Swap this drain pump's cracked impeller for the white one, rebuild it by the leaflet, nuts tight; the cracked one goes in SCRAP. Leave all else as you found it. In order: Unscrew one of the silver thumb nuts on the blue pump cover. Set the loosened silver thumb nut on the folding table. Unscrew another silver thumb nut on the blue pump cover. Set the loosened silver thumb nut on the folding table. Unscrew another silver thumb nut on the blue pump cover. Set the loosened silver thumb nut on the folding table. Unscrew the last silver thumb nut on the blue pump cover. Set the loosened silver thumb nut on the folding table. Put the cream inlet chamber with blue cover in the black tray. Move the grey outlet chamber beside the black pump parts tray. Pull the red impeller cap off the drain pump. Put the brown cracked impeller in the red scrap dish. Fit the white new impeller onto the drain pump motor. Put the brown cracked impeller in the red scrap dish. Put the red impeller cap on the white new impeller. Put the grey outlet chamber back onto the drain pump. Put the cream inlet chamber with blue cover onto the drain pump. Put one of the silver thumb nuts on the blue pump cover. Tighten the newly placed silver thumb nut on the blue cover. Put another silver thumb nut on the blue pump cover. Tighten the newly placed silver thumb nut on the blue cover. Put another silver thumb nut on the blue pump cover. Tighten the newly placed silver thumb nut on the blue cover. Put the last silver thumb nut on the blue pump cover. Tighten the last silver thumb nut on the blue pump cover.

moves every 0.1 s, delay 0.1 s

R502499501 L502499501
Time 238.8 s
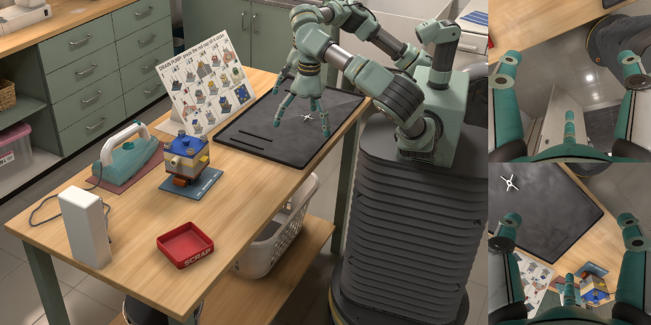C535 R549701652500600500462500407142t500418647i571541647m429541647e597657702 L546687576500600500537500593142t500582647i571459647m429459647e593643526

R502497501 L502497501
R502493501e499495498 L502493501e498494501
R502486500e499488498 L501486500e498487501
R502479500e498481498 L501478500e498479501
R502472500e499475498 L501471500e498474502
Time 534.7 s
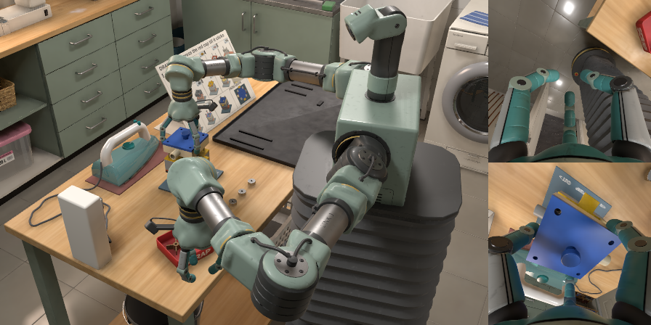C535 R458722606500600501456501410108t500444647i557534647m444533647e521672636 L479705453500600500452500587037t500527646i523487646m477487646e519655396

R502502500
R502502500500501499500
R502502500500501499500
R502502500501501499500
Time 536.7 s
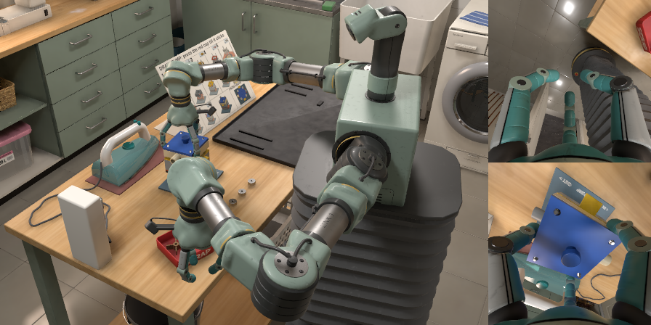C535 R458726606503600502455503411108t500445647i558534647m445534647e520673634 L479705453500600500452500587037t500527646i523487646m477487646e519655396

R502502500500499499500
R502502501499497499500
R502501501498495500500
R502500501498494500500i445483490m552481490
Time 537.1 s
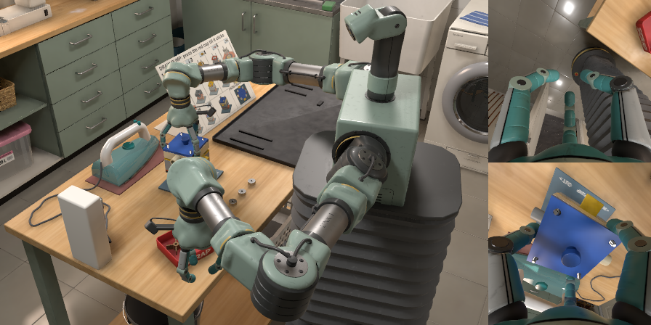C535 R458727606504600502456503410108t500445647i558534647m445534647e520674634 L478705453500600500452500587037t500527646i523487646m477487646e519655396

R502499500
R502500500
R502501500500500500500
R502502500500502500500i445480489m554483489
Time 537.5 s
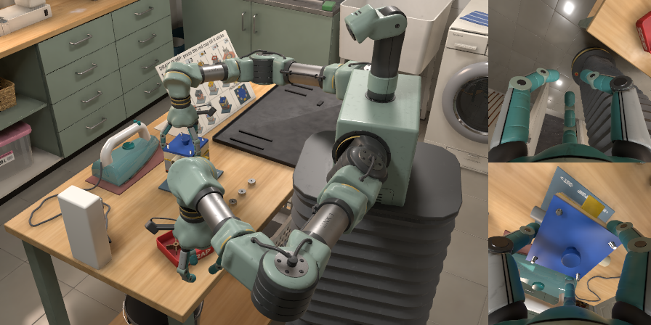C535 R458727606503600501459502409109t500445647i556535647m443533647e520674634 L479705453500600500452500587037t500527646i523487646m477487646e519655396

R502502500501505500500
R502502501501506500500i447481490
R502502501501506501500
R502501501500505502500
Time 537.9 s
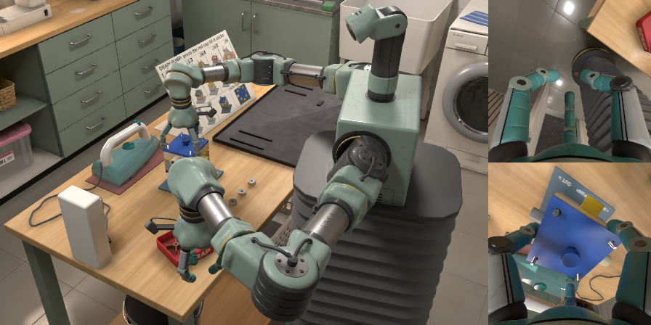C535 R458728606502600501456502410109t500445647i557534647m444534647e521675634 L479705453500600500452500587037t500527646i523487646m477487646e519655396

R502501501499503504500
R502500501498500505500i445483490m554480488
R502500501498497506500
R502499501498495505500m552481489
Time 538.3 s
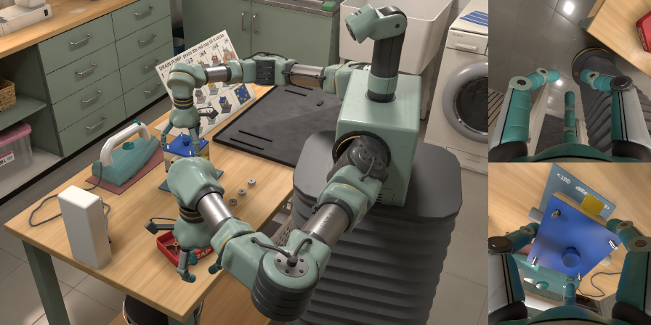C535 R458728606498600500454499411108t500445647i558534647m445534647e522676636 L479705453500600500452500587037t500527646i523487646m477487646e519655396

R502500501498494503500
R501499501500502499500
R501499501
hold
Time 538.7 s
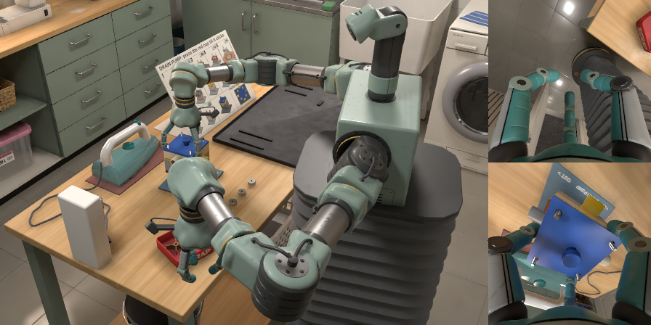C535 R458728606497600499457498410108t500445647i557535647m444534647e523677637 L479705453500600500452500587037t500527646i523487646m477487646e519655396

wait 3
R501500500
hold
hold
R501500500500500501500t500518498m553483489
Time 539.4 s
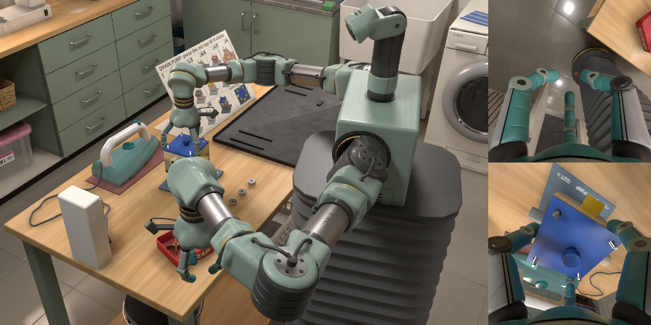C535 R458728606498600500455499411108t500445647i557535647m444534647e523677636 L479705453500600500452500587037t500527646i523487646m477487646e519655396

Rt500513499i458482496m541482495
Rt500505500i485495501m514496501
R502500501t500499500i501501500m500501500
Rt500499500i502502500m498502500
R502500501t500498500i502502500m498502500
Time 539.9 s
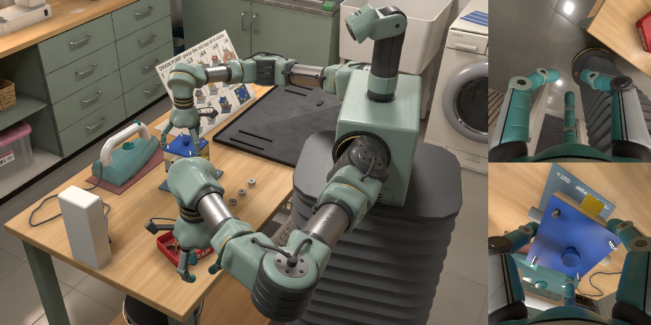C535 R458728606498600500455499411111t500443647i558534647m443534647e523677636 L479705453500600500452500587037t500527646i523487646m477487646e519655396

Rt500496500i503502500m498502500
Rt500485500i508505500m492505500
Rt500485500i507503500m492504500
Ri503501500m496501500
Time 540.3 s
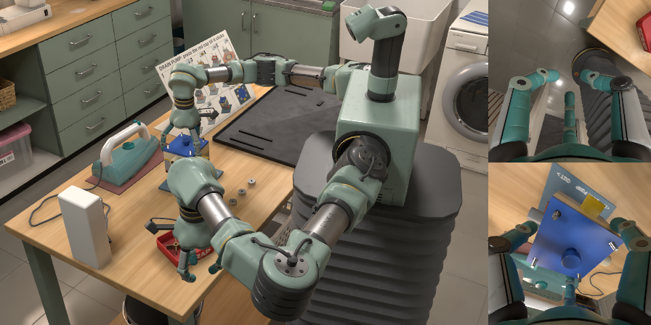C535 R458728606498600500455499411123t500437647i563538647m438537647e523677637 L479705453500600500452500587037t500527646i523487646m477487646e519655396

Rt500495499i498498500m501499500
hold
Rm501499500
hold
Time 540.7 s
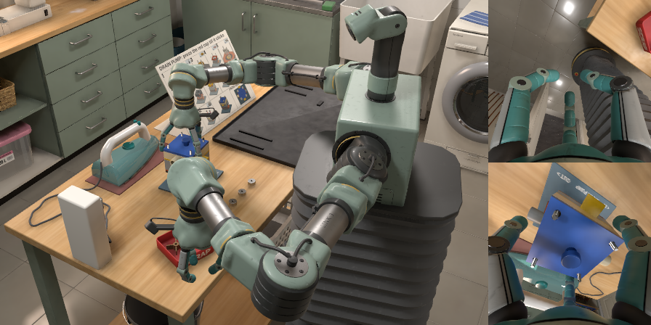C535 R458728606498600500455499411134t500426647i565538647m435538647e523677637 L479705453500600500452500587037t500527646i523487646m477487646e519655396

R501498501
R501494501
R501488501
R502478500
R502468500
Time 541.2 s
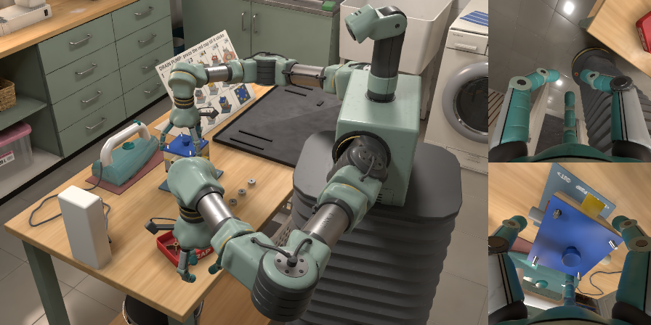C535 R458727606498600500455499411133t500425646i565538647m435537647e523676637 L479705453500600500452500587037t500527646i523487646m477487646e519655396

R504462500500499500500
R505460500500497500500
R509468500500491500500
R513477499500485500500t500504500i497498500m503498500
